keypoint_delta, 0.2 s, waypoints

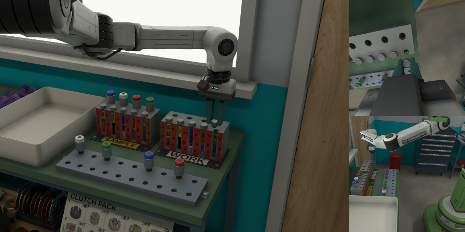R 127 489 989, 0 100 -1, 93 0 -37, 20. Base. Camera 1434, 1 44 90, 100 -2 0

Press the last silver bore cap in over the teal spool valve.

R507507515509501497491501504 B500500500
